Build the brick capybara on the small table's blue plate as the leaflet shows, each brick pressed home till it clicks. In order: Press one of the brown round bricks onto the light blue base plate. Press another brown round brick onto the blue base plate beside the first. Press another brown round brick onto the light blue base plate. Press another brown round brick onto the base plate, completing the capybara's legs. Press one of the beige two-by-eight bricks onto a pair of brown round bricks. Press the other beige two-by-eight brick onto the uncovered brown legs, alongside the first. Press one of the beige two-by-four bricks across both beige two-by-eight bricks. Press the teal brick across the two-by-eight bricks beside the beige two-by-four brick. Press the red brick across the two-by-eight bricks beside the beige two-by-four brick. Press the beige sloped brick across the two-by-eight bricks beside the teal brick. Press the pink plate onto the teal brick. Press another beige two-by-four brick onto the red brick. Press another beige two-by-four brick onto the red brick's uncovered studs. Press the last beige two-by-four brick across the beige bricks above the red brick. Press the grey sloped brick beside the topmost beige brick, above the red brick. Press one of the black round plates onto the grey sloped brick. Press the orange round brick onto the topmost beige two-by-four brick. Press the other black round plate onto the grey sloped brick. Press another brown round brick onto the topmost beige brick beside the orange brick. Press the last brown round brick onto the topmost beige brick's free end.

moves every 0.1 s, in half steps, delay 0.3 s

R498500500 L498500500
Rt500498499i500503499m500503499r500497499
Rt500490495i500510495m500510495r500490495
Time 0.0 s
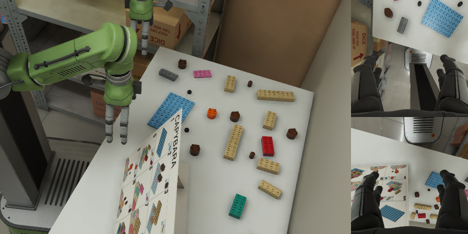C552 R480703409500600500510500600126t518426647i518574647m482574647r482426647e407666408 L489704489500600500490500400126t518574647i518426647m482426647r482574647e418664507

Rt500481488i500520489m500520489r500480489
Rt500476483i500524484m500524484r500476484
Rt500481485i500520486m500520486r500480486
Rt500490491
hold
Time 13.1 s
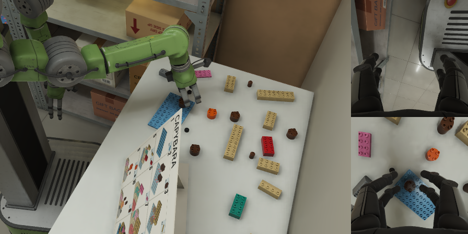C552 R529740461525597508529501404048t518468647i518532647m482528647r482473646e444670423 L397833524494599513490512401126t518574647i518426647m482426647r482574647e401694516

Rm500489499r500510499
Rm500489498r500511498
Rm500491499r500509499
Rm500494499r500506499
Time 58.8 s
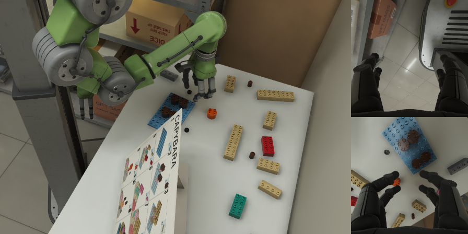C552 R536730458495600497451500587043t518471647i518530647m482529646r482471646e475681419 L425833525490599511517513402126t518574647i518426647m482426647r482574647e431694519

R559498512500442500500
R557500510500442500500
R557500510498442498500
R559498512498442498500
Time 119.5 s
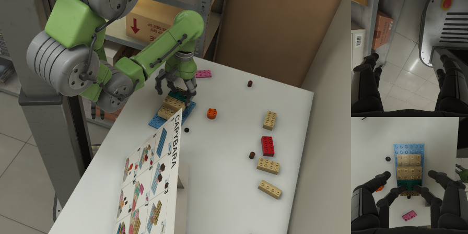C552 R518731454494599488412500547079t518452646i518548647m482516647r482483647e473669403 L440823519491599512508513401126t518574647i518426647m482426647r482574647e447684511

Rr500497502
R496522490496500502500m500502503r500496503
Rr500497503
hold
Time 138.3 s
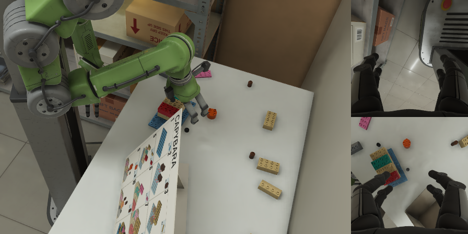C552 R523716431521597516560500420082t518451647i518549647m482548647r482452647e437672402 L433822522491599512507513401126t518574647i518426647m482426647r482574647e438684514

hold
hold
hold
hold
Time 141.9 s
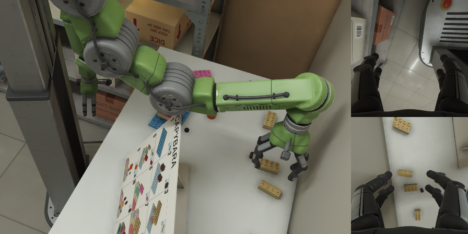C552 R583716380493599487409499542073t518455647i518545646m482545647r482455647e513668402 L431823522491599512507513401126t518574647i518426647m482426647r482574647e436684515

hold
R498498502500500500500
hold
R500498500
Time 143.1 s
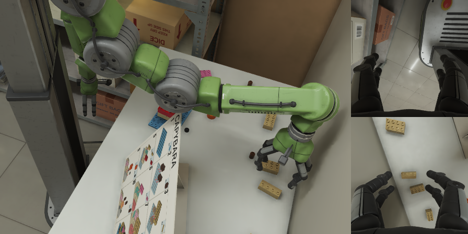C552 R584719379492599489417499555073t518455647i518545646m482545647r482455647e514663401 L431823522491599512507513401126t518574647i518426647m482426647r482574647e437684515

Re500460500 Le498500500
Re502460500
Re502458500
Re504462500 Le498500502
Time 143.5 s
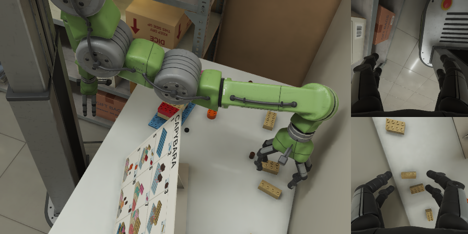C552 R584719379492599489417499555073t518455647i518545646m482545647r482455647e514655401 L431823522491599512507513401126t518574647i518426647m482426647r482574647e437684515

hold
hold
hold
hold
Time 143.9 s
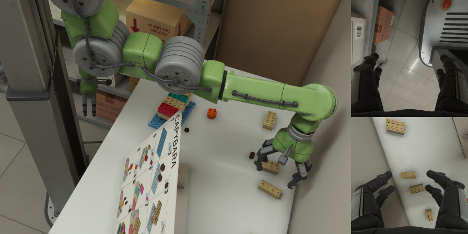C552 R584719379492599489417499555073t518455647i518545646m482545647r482455647e514646401 L431822522491599512508513401126t518574647i518426647m482426647r482574647e437684515

R498512500
R500528500e502522500
R502538502e502528500
R500544502e504522500
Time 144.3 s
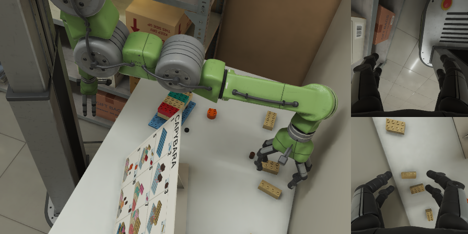C552 R584719379492599489417500555073t518455647i518545646m482545647r482455647e514646401 L431823522491599512507513401126t518574647i518426647m482426647r482574647e436684515

R500548502
R500546500500500498500
R500546500
R500546500
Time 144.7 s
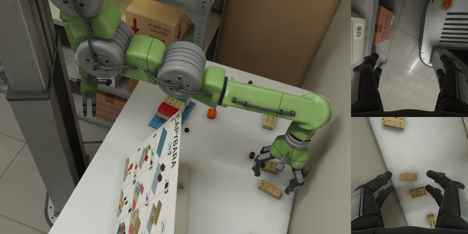C552 R585727379492599489417499555073t518455647i518545646m482545647r482455647e515651401 L431823522491599512507513401126t518574647i518426647m482426647r482574647e436684515

R500546502
R500544500
R500538500
R498528500
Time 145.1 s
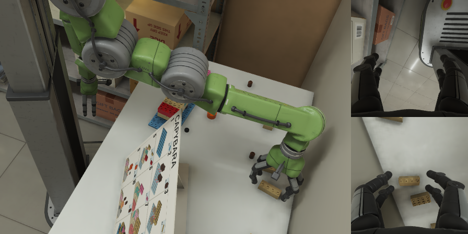C552 R585739379492599489417499555073t518455647i518545646m482545647r482455647e517654400 L431823522491599512507513401126t518574647i518426647m482426647r482574647e436684515

R498514500
hold
R498498500
hold
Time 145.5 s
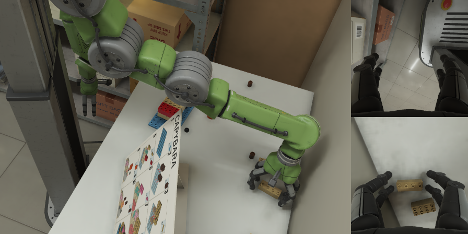C552 R585747379492599489417499555073t518455647i518545646m482545647r482455647e520656400 L431823522491599512507513401126t518574647i518426647m482426647r482574647e436684515

hold
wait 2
R496498500
hold
hold
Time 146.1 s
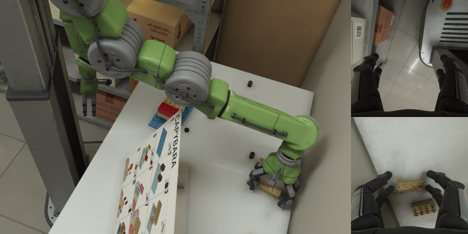C552 R585747379492599489417500555073t518455647i518545646m482545647r482455647e520657400 L431823522491599512507513401126t518574647i518426647m482426647r482574647e436684515

hold
Rm500486500r500513500
Rm500490502r500510502
Rm500484498r500516498
Rm500484498r500516498
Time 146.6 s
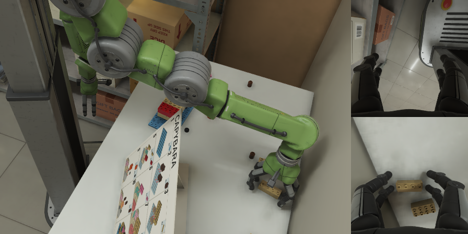C552 R585747379492599489417500555073t518455647i518545646m482545647r482455647e519657400 L431823522491599512507513401126t518574647i518426647m482426647r482574647e436684515

hold
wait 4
R498480502
R498458502
R496434500
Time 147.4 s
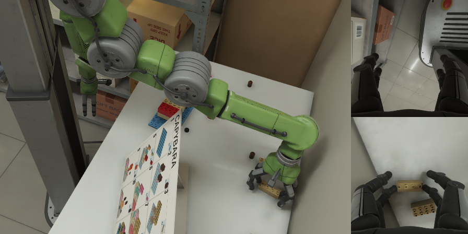C552 R585747379492599489417500555073t518455647i518545646m482537647r482463647e519657400 L431823522491599512507513401126t518574647i518426647m482426647r482574647e436684515

R494416500
R490408500
R490410502
R492430502e490470502
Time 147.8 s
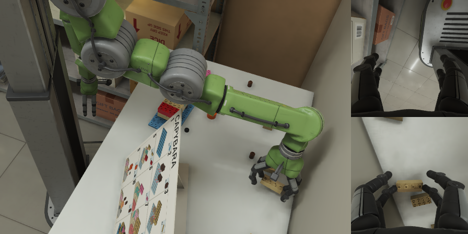C552 R585736379493599489417500555073t518455647i518545646m482537647r482463647e517655401 L431823522491599512507513401126t518574647i518426647m482426647r482574647e436684515

R494454500e496476502
R496478500e500486500
hold
hold
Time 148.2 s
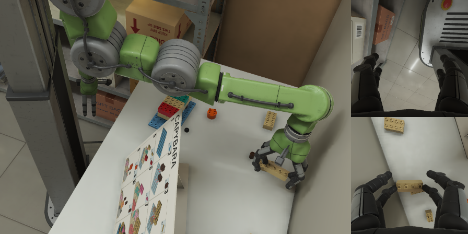C552 R583719380493599489417501555073t518455647i518545646m482537647r482463647e512650401 L431823522491599512508513401126t518574647i518426647m482426647r482574647e436684515

R498498500
R496496502
R488492512
R480488524
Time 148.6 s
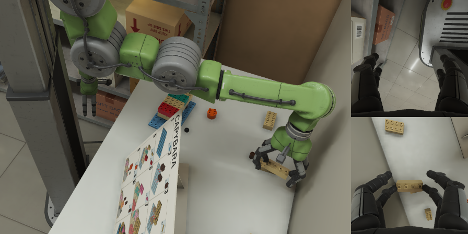C552 R583718380492599489417500555073t518455647i518545646m482537647r482463647e512648401 L431823522491599512507513401126t518574647i518426647m482426647r482574647e436684515

R463492546500498500500
R449496565
R441500575500498500500
R437504579500498500500
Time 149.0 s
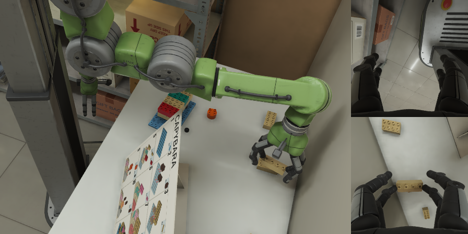C552 R580716383493599489417500555073t518455647i518545646m482537647r482463647e510648403 L431822522491599512507513401126t518574647i518426647m482426647r482574647e436684515

R437506581500498502500
R439506581500498502500e442520519
R439508579502496502500e444528515
R439508579e446526511
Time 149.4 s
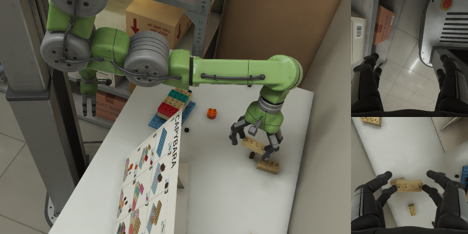C552 R567717400493599488416501553073t518455647i518545646m482537647r482463647e496651409 L431823522491599512508513401126t518574647i518426647m482426647r482574647e436684515

R439508581502498502500 Le504500498
R437508581
R437508581500498500500
R439508579500496500500
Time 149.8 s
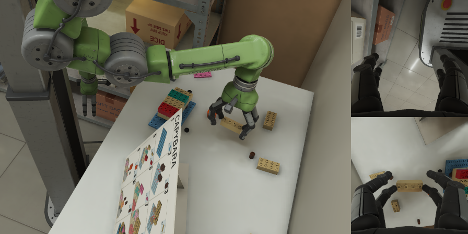C552 R554718418493599488414501552073t518455647i518545646m482537647r482463647e484656413 L431823522491599512507513401126t518574647i518426647m482426647r482574647e435684515

R439508579
R439508581502498502500
R439510581
R441512579502498502500
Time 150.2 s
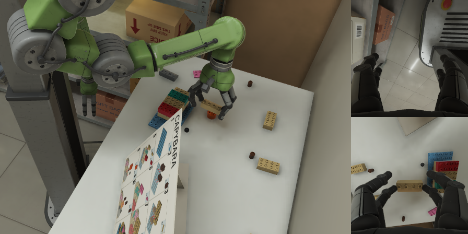C552 R541720435494599487413501550073t518455647i518545646m482537647r482463647e474658413 L431823522491599512508513401126t518574647i518426647m482426647r482574647e436684515

R445520573502498502500
R453524565504498502500
R468530544
R484528522502498500500
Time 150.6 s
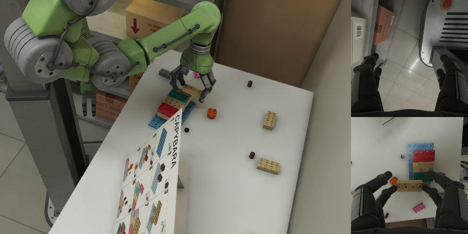C552 R527722453494599487412501548073t518455647i518545646m482537647r482463647e471660413 L431823522491599512508513401126t518574647i518426647m482426647r482574647e436684515

R494518508
hold
hold
hold
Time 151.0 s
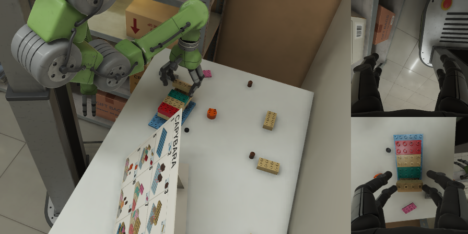C552 R521728461494599487412500547073t518455647i518545646m482537647r482463647e471663414 L431823522491599512508512401126t518574647i518426647m482426647r482574647e436684515

hold
hold
R502502498
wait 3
R500506498500502500500
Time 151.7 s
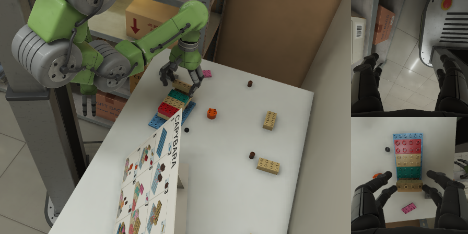C552 R521728461494599488412500547073t518455647i518545646m482537647r482463647e471664415 L431823522491599512508513401126t518574647i518426647m482426647r482574647e436684515

R500512498
R500516500500502498500
R500518500
R500516498
R500512496
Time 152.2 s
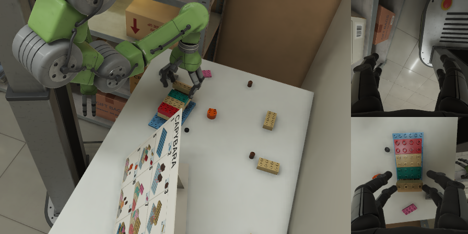C552 R522730461493599488412500548073t518455647i518545646m482537647r482463647e471665415 L431823522491599512508513401126t518574647i518426647m482426647r482574647e436684515

R500508496
R500508498
R500508500
R498508500
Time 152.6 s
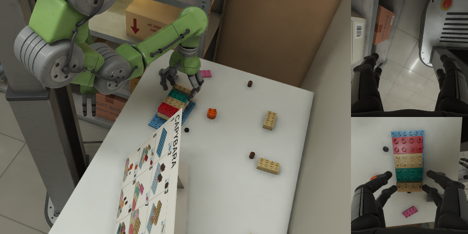C552 R522733461494599488412501548073t518455647i518545646m482537647r482463647e471666414 L431823522491599512508513401126t518574647i518426647m482426647r482574647e436684515

R498508498
R498510496
hold
hold
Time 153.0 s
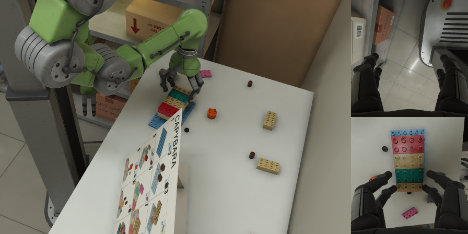C552 R522735461494599488413501548073t518455647i518545646m482537647r482462647e471667414 L431823522491599512508513401126t518574647i518426647m482426647r482574647e436684515

R498502498
R498496498
R500496498
R500494500
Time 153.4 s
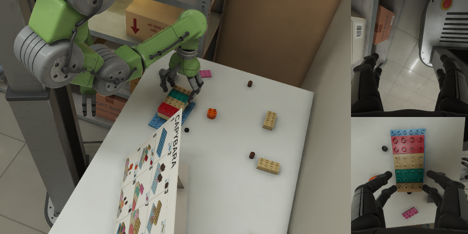C552 R522735461495599489412501548073t518455647i518545646m482537647r482462647e470667414 L431823522491599512508513401126t518574647i518426647m482426647r482574647e436684515

hold
hold
hold
hold
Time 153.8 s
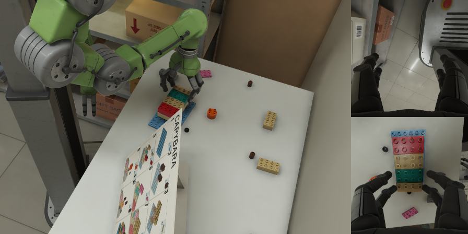C552 R522734461494599488412501548073t518455647i518545646m482537647r482462647e471666414 L431823522491599512508513401126t518574647i518426647m482426647r482574647e436684515

R502502500
R500504502500500498500
hold
R500502500
R500506498
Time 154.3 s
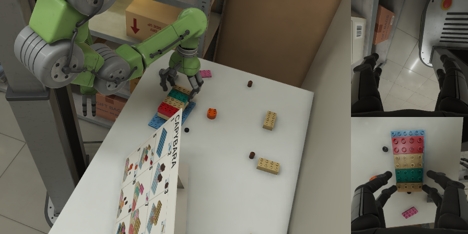C552 R522734461494599488412501548073t518455647i518545646m482537647r482462647e471666414 L431823522491599512508513401126t518574647i518426647m482426647r482574647e436684515

R500510498
R498510496
R498512496
hold
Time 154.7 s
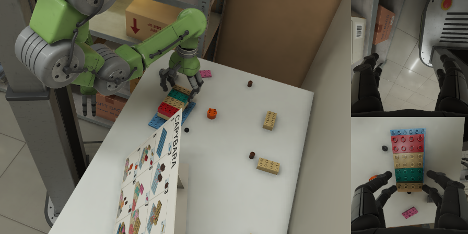C552 R522735461495599488412502548073t518455647i518545646m482537647r482462647e471667414 L431823522491599512508513401126t518574647i518426647m482426647r482574647e436684515

hold
R500504498
R500498498
R500496498
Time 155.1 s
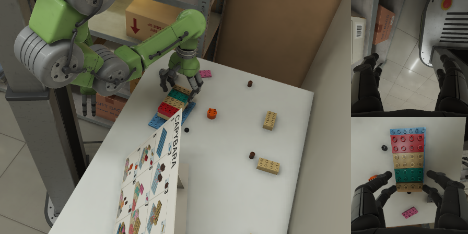C552 R522735461496599489412502548073t518455647i518545646m482537647r482462647e470667414 L431823522491599512508513401126t518574647i518426647m482426647r482574647e436684515

R500494498
R500496500498500500500
hold
hold
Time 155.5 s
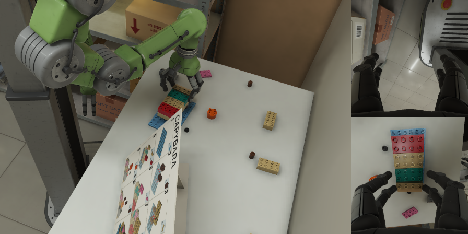C552 R522734461495599488412501548073t518455647i518545646m482537647r482462647e470667414 L431823522491599512508513401126t518574647i518426647m482426647r482574647e436684515

R498502498500500498500
R498504498
R498504500
R500504500
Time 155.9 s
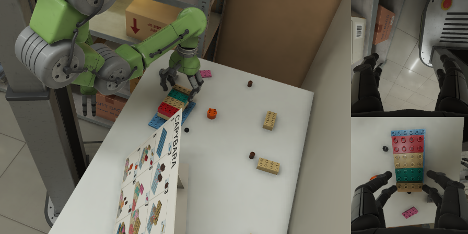C552 R522734461495599487413502548073t518455647i518545646m482537647r482462647e471666414 L431823522491599512508513401126t518574647i518426647m482426647r482574647e436684515

R500506498
R498510498
R498512498
R498512496500500500500
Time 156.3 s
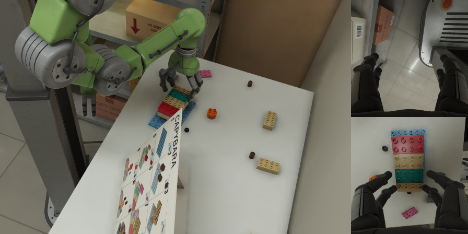C552 R521735461496599487412503548073t518455647i518545646m482537647r482462647e470667414 L431823522491599512508513401126t518574647i518426647m482426647r482574647e436684515

hold
hold
R500504498m500489499r500512499
R500496498m500496500r500504500e502490502
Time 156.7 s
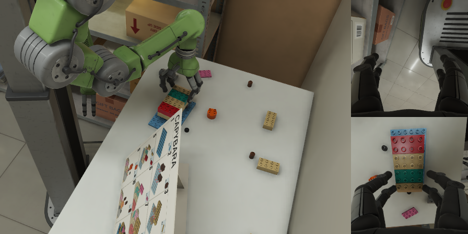C552 R521735461497599488412503548073t518455647i518545646m482537647r482462647e470667414 L431823522491599512507513401126t518574647i518426647m482426647r482574647e436684515

R500496498m500501500r500499500
R500498500t500498500i500502500m500501500r500499500
R500496500t500497500i500503500m500501500r500498500
R500494500t500496500i500504500m500502500r500498500
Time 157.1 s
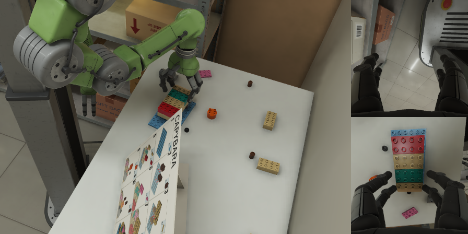C552 R521735461496599488412503548073t518455647i518545646m482537647r482461647e470666414 L431823522491599512507513401126t518574647i518426647m482426647r482574647e436684515

R500488500t500496500i500504500m500504500r500496500
R500482500500498504500t500499500i500501500m500505500r500495500
R502482502t500501500m500508500r500493500
R504486504500500504500r500495499
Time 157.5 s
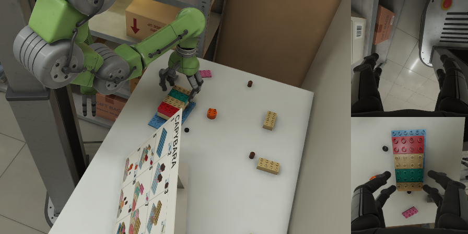C552 R521734461496599488412503548079t518452647i518547646m482539647r482459647e470666414 L431823522491599512507513401126t518574647i518426647m482426647r482574647e437684515

R504492502
R502496500
R500498500
hold
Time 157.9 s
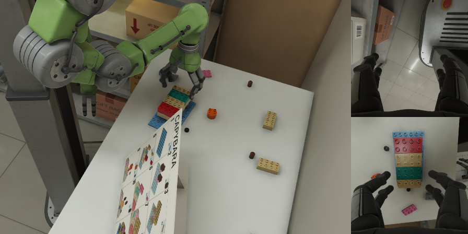C552 R522731462494599488412500548080t518452647i518548646m482547647r482453647e471664415 L431823522491599512507513401126t518574647i518426647m482426647r482574647e437684515

Rm500490499r500508500
Rm500486500r500514500
Rr500512501
Rm500489501r500511501
Rm500489501r500510501
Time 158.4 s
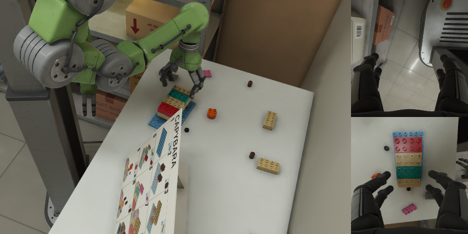C552 R522730462494599488412500548080t518452647i518548646m482543647r482455647e472664415 L431823522491599512508513401126t518574647i518426647m482426647r482574647e437684515

Rm500489500r500511500
Rm500488500r500511500
Rm500489499r500511499
Rr500509499
